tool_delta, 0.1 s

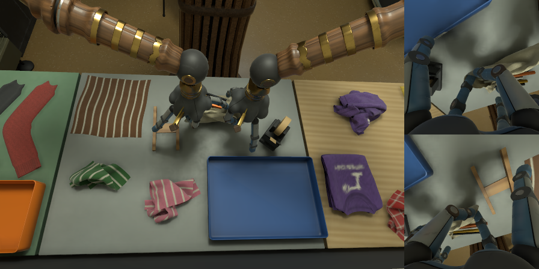R 4 702 343, 0 100 0, -34 0 94, 0, tips 0 0 173, 128 0 171, 0 15 183, -140 0 160. L 189 706 345, 0 100 0, -95 0 -32, 0, tips 0 19 178, 115 0 178, 0 0 178, -116 0 177. Base. Camera 800, 6 93 37, 100 -7 0

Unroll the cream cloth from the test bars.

R504492508500500500500t500503498i506500496m499492496r501500501 L509504508500500502500t500486492i500500500m500521486r500500500 B500500500
